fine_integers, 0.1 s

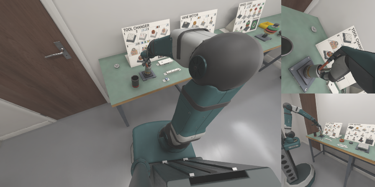R 566 60 994, 13 -25 -96, 89 46 0, 24, tips 15 20 124, 15 74 125, 6 44 72. Base. Camera 8 166 1483, 52 -5 -85, -10 -99 0
56586,6023,99365,15000,24675,-2136,2375,1518,2036,12441,1507,7412,12541,627,4409,7213,0,0,0

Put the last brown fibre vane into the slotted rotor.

56587,6031,101657,15008,24667,-2153,3340,1527,1375,12414,1483,8032,12527,602,4435,7296,-1,1,1
